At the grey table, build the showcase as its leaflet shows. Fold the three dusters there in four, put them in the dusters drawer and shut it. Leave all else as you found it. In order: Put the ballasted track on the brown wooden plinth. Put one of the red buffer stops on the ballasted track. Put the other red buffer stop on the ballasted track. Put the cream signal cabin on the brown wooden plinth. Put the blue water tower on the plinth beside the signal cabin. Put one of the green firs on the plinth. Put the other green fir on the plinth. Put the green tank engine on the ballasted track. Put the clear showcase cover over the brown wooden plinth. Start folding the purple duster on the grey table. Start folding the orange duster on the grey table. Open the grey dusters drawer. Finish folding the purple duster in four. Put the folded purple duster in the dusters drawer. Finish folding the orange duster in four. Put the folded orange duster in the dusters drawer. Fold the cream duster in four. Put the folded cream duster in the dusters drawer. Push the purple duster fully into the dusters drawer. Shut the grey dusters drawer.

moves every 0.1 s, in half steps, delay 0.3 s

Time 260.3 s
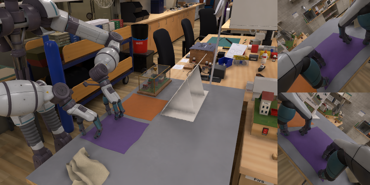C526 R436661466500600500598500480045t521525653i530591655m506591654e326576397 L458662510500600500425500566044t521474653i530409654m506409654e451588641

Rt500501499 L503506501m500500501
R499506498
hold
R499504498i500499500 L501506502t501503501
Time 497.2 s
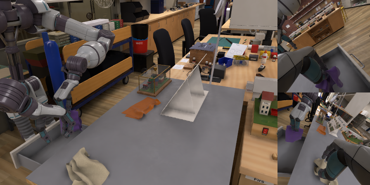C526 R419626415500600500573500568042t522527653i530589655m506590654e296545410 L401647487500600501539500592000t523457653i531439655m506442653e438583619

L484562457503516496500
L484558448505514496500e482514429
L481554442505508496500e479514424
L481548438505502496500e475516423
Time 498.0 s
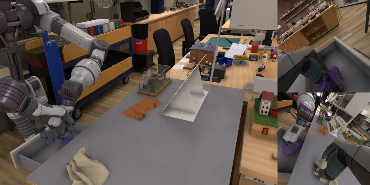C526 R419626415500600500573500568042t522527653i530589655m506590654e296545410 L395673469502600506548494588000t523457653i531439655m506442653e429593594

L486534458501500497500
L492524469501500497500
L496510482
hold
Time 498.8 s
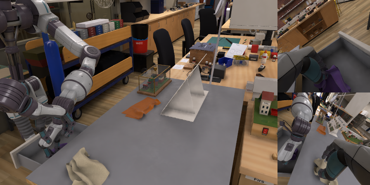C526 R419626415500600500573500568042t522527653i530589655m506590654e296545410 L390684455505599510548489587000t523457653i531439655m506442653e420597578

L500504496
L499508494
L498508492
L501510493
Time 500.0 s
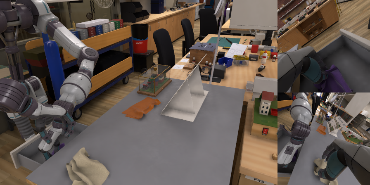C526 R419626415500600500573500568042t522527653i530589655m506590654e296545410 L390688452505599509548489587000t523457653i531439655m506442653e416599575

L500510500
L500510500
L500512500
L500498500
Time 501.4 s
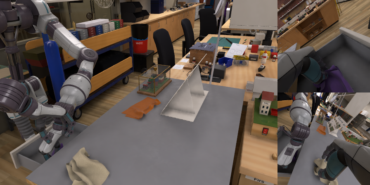C526 R419626415500600500573500568042t522527653i530589655m506590654e296545410 L390690452505599509548489587000t522457653i531438655m506441653e416600575

L503498507t500501501i500494499
L503496505t500505500i500492499m500494500
L503496505t500502500i500499500m500499500
L503494505t500504500i500498500m500497500
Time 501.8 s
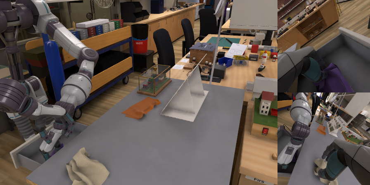C526 R419626415500600500573500568042t522527653i530589655m506590654e296545410 L391689453505599509548490587005t521454653i530429655m506429654e417600576

L503492505
L503488505t500506500i500495500m500494500
L502482504t500501500i500499500m500499500
L502474504t500504500i500496500m500497500
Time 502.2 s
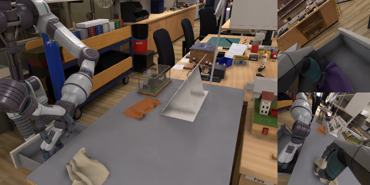C526 R419626415500600500573500568042t522527653i530589655m506590654e296545410 L391688454505599509548490587012t521458653i530426654m506425654e418599578

L500466504t500502500i500499500
L501458506t500505500i500495500m500495500
L499458507t500507500i500493500m500493500
L501472506t500508500i500492500m500492500
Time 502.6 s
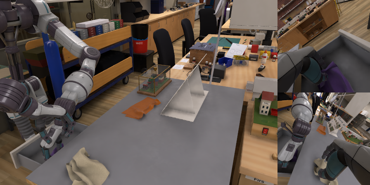C526 R419626415500600500573499568042t522527653i530589655m506590654e296545410 L392683455505599509548489587020t521462653i530422654m506422654e420597579

L499490503
hold
hold
L499500507i500499500m500499500e505494506
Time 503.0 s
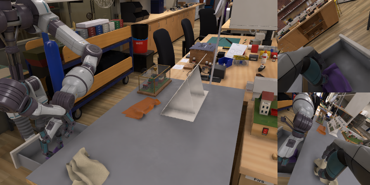C526 R419626415500600500573500568042t522527653i530589655m506590654e296545410 L392677456505599509548490587035t521469653i530414654m506414654e422595581

L496500515498500501500t501501500e509498518
L496500524495500503500t501504500i500496500m500496500e511504532
L495504531493500503500t500502500i500499500m500499500
L497504535493500503500t500504500i500496500m500496500
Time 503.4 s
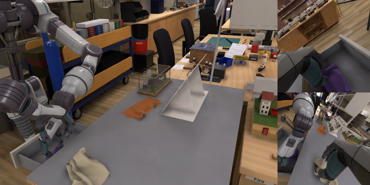C526 R419626415500600500573499568042t522527653i530589655m506590654e296545410 L391677457505599509548490587038t521471653i530413654m506412654e423595582

L494508534494500505500t500502500i500499500m500499500
L495512531494500505500t500505500i500495500m500495500
L493514528495500503500t500501500i500499500m500499500
L498514523496500502500t500504500i500496500m500496500
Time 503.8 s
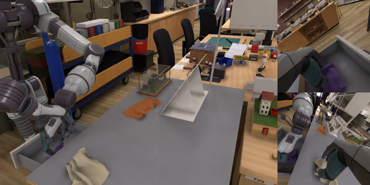C526 R420626415500600500573500568042t522527653i530589655m506590654e296545410 L390678463503600504548495588045t521474653i530409654m506409654e425597591

L498512514496500502500t500503500i500497500m500497500
L502508508
L499504503t500502500
hold
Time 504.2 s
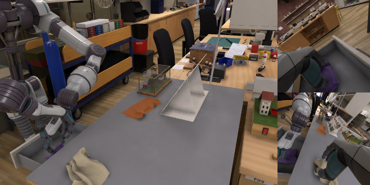C526 R419626415500600500573500568042t522527653i530589655m506590654e296545410 L389681469501600500548499588053t521478653i530405654m506405654e425600598

hold
hold
hold
L500502500
L498506501
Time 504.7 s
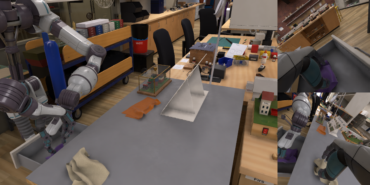C526 R419626415500600500573500568042t522527653i530589655m506590654e296545410 L389681469500600500548500588056t521480653i530404654m506404654e425600598

L498512501
L498512501
L500512500
L500512500
L498512501
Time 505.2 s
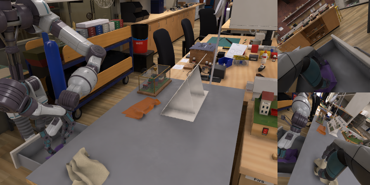C526 R419626415500600500573500568042t522527653i530589655m506590654e296545410 L389683469500600500548500588056t521480653i530404654m506404654e424601598

L498512501
L498512501
L498512501
L498512501
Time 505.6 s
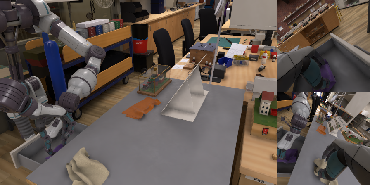C526 R419626415500600500573500568042t522527653i530589655m506590654e296545410 L389686469500600500548500588056t521480653i530404654m506404654e423602598

L498512501
L498512501
L500510500
L503508501
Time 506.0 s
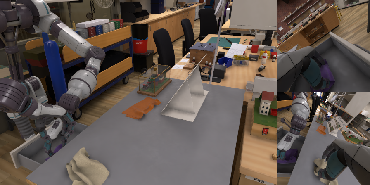C526 R419626415500600500573500568042t522527653i530589655m506590654e296545410 L388688469500600500548500588056t521480653i530404654m506404654e423604598

L503508501
L500508500
hold
L500502500
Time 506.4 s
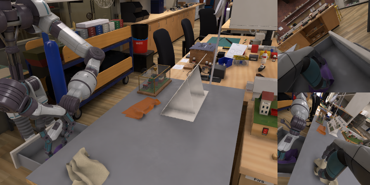C526 R419626415500600500573500568042t522527653i530589655m506590654e296545410 L389690469500600500548500588056t521480653i530404654m506404654e422604598

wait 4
L500504500
L500506500
hold
L500504500
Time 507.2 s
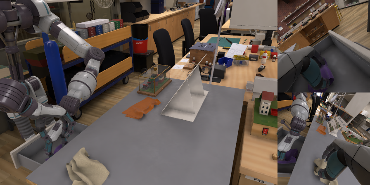C526 R419626415500600500573500568042t522527653i530589655m506590654e296545410 L388691469500600500548500588056t521480653i530404654m506404654e422605598

L500504500
hold
L500504500
hold
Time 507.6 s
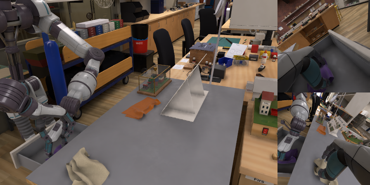C526 R419626415500600500573500568042t522527653i530589655m506590654e296545410 L388692469500600500548500588056t521480653i530404654m506404654e421605598

L500502500
Li499499501
hold
L500496500t500499500i500501500
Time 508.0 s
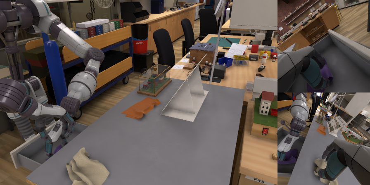C526 R419626415500600500573500568042t522527653i530589655m506590654e296545410 L388692469500600500548500588056t521480653i530404654m506404654e421605598

L500488500m500500501
L502478499499500498500
L505466497498502496500t500496500i500503500m500501500
L511460495497502493500t501490499i500507499m500503499
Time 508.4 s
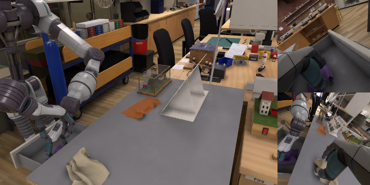C526 R419626415500600500573500568042t522527653i530589655m506590654e296545410 L388691469500600500548500588055t521480653i530405655m506404655e421605598

L521460492493500486500t501483497i500511498m500506498
L526470490491500482500t500501500i500501500m500503500
L532482487491500480500t499503501i500499501m500504501
L533494486491500482500t500502501i500499501m500500501
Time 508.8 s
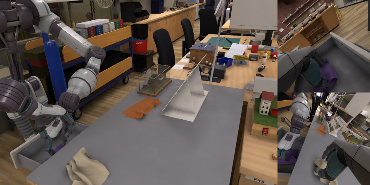C526 R419626415500600500573500568042t522527653i530589655m506590654e296545410 L392683468508600496548500588036t522468652i530414653m506408654e424602599

L530502488494500487500t500502500i500499500
L521504492496500491500t500499500i500501500m500501500
L511502495t500495499i500503499m500504499
Lt500499500i500501500m500503499
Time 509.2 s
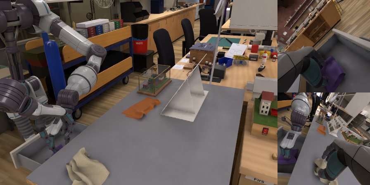C526 R419626415500600500573500568042t522527653i530589655m506590654e296545410 L398681465518598491548499588042t521472653i530411654m506409655e425601599

L500500500t500497500i500501500
Lt500503501i500499501m500500501
L500502500
L500506500
L502510499
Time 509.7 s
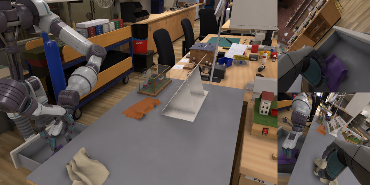C526 R419626415500600500573500568042t522527653i530589655m506590654e296545410 L399682465520598490548499588037t521470653i530412654m506412654e425601599

L502512499
L502512499
L502512499
L502512499
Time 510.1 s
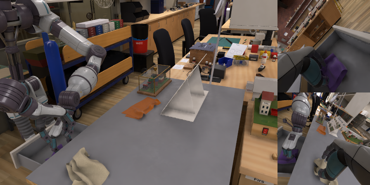C526 R419626415500600500573500568042t522527653i530589655m506590654e296545410 L400683465520598490548499588040t521472653i530412655m506412655e425601599

L504512498e500498496
L502512499
L504512498
L502512499
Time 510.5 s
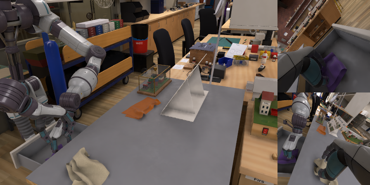C526 R419626415500600500573500568042t522527653i530589655m506590654e296545410 L400686465520598490548499588040t521472653i530412655m506412655e424602599

L504512498
L502512499
L502512499
L502512499
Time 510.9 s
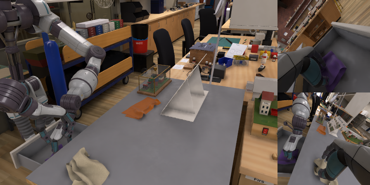C526 R419626415500600500573500568042t522527653i530589655m506590654e296545410 L401688464520598490548499588040t521472653i530412655m506412655e423602598

L502510499
L500510500
L500508500
L500506500
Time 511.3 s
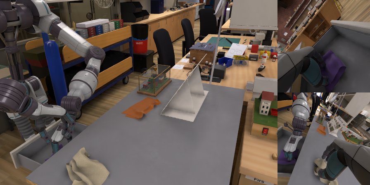C526 R419626415500600500573500568042t522527653i530589655m506590654e296545410 L401690464520598490548499588040t521472653i530412655m506412655e423603597

L500504500
hold
L500500500m500499499
Li500499500
hold
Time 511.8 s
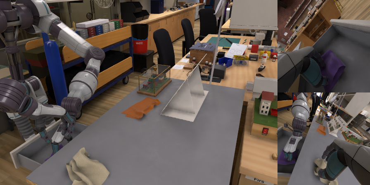C526 R419626415500600500573500568042t522527653i530589655m506590654e296545410 L401691464519598490548499588040t521472653i530412655m506412654e422604597

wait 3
L498488501
L497474504502500504500t500501500i500498500
L494456505503500505500
L491444509503500507500m500499501
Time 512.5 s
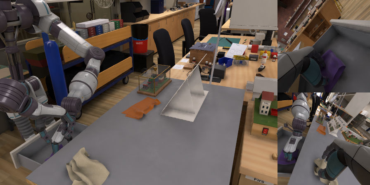C526 R419626415500600500573500568042t522527653i530589655m506590654e296545410 L401690464519598490548499588040t521472653i530412655m506411654e423604598

L492436515503500507500
L492432521504500509500t500501500m500499500
L493434528507500510500
L495434531507500510500t500501500
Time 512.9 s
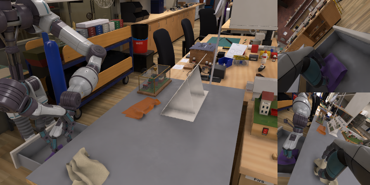C526 R419626415500600500573499568042t522527653i530589655m506590654e296545410 L399680466516598492548499588042t521473653i530410655m506410655e426599600

L498436534505500511500e526464527
L504440536505500511500
L511440537504500509500
L516442539504500509500
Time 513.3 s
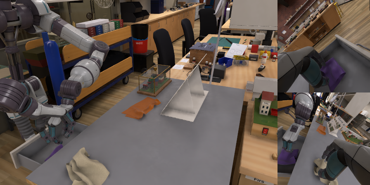C526 R419626415500600500573499568042t522527653i530589655m506590654e296545410 L398667473509600496548499588043t521474653i530410655m506410654e431593605

L520446537504500509500
L519450535505500506500
L516462530504500505500
L511470519502500504500
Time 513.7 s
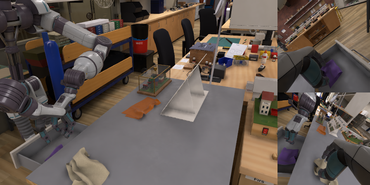C526 R419626415500600500573499568042t522527653i530589655m506590654e296545410 L400654480503600498548500588043t521474653i530410655m506410654e435587613

L507486510
L502496504
hold
hold
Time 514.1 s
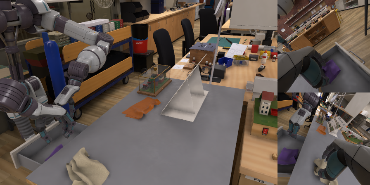C526 R419626415500600500573500568042t522527653i530589655m506590654e296545410 L403648485501600500548500588043t521474653i530410655m506410654e437584617

R511500515m500499500 L507496510
R524502531500498500500 L515492522501498502500
R538506551500496500500 L525488534
R546508564500496500500 L530486545500498500500e509482547
R556510575500494500500e555502509 L536484552500498500500e510478553
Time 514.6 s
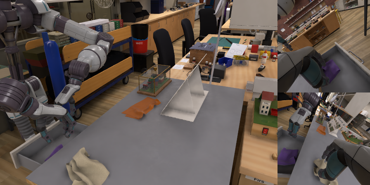C526 R422626418500600500573499569041t522527653i530589655m506589654e298546411 L404647487500600500548500588043t521474653i530410655m506410654e438583619

R558508579500494500500e561500511 L539482554500496500500
R560508580500494500500e562502515 L540482556
R558510581500494500500e563506516 L540480556501498502500
R560508580e565506520 L538480557501498502500
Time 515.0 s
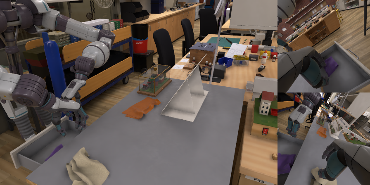C526 R432627432500600501570500572041t522527653i530589655m506589654e308546412 L411644497500600500546500589043t521474653i530410655m506410654e439580630

R558510581500494500500e566508522 L538482557503496501500
R561508582499494498500e568508525 L538482557
R558512581499494498500e569508529 L539482554500496500500
R558514579500496500500e568508532 L540482556
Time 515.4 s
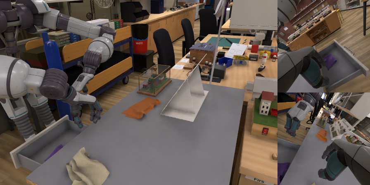C526 R444629448500600501567500574041t522527653i530589655m506589654e322548416 L419640509500600500544500590043t521474653i530410655m506410654e439576643

R558516579500496500500e569512533 L542484555
R558520581500494500500e571516537 L541488554503496501500
R559520578499494498500e570514540 L545490552
R559518578499494498500e568512545 L550490549500496500500
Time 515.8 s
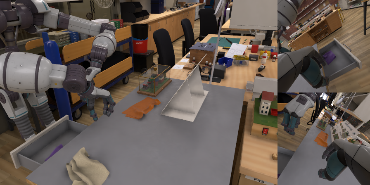C526 R457632465499600500564500576041t522527653i530589655m506589654e336550423 L427637520500600500542500591043t521474653i530410655m506410654e438572654

R558520579e567516548 L553496550500496500500
R558522581500496500500e569518551 L550498549500494500500
R558522579499494498500e568518554 L550498549
R559520578499494498500e566518559 L552496548500494500500
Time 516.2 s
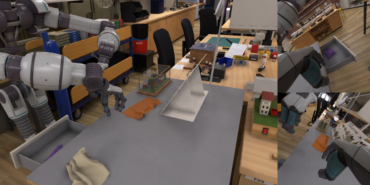C526 R469636481499600500561500579041t522527653i530589655m506589654e351553432 L437635531500600500539500592043t521474653i530410655m506410654e436569664

R559520578499496498500e563518563 L552494548
R556526580500496500500e561522568 L550496549502496499500
R550534578500494500500e558526570 L548498550502496499500
R546538569499494498500e550528567 L548496546500494500500
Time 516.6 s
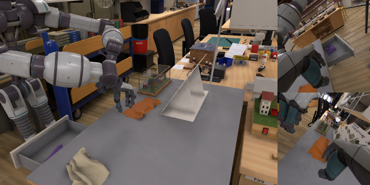C526 R481640497500600500558500581041t522527653i530589655m506589654e365556445 L448634541500600500536500593043t521474653i530410655m506410654e434567672

R537544560499494498500m500501500e541532562 L545496543
R527544547e529530552 L536498534500496500500
R520530533499498498500e521522539 L525496524
R510514515499498498500e510510522 L512498512
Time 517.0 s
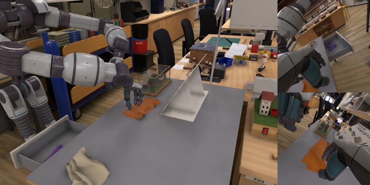C526 R490648512499600500555501583041t522527653i530589655m506589654e376563459 L457634551499600500533500594043t521474653i530410655m506410654e431565678

R501508506e502504508 L502500504
hold
hold
hold
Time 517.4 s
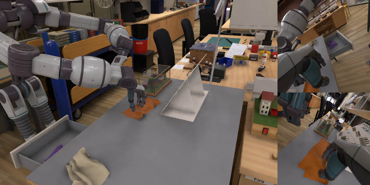C526 R493653517500600500554500584042t522527653i530589655m506590654e379566465 L461633554500600500532500595043t521474653i530410655m506410654e431564680

hold
hold
L500500500
hold
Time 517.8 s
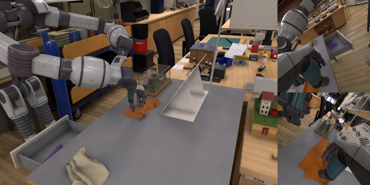C526 R493653517500600500554500584042t522527653i530589655m506590654e379566464 L461633554500600500532500595043t521474653i530410655m506410654e431564680

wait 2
R499504503
R499510503
R499518503
R499522503
R499524503
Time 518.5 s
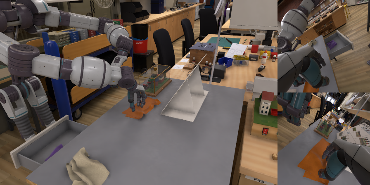C526 R493654517500600500554500584042t522527653i530589655m506590654e379566465 L461633554500600500532500595043t521474653i530410655m506410654e431564680

R499524503
R499520503
R499514503
R501506502502500499500
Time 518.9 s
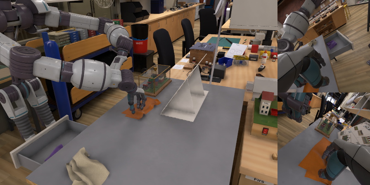C526 R493659518500600500554500584042t522527653i530589655m506590654e379569467 L461633554500600500532500595043t521474653i530410655m506410654e431564680

R500502500
hold
hold
hold
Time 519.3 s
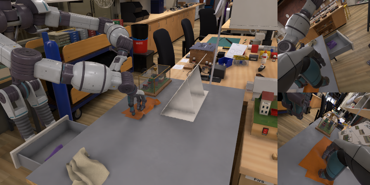C526 R493660518500600501554500584042t522527653i530589655m506590654e379571467 L461633554500600500532500595043t521474653i530410655m506410654e431564680

R500504500
hold
R498504501
R500504500
R500504500
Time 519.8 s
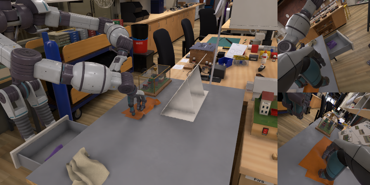C526 R493661518500600501554500584042t522527653i530589655m506590654e379571467 L461633554500600500532500595043t521474653i530410655m506410654e431564680

R500504500
hold
R500504500
L502500499
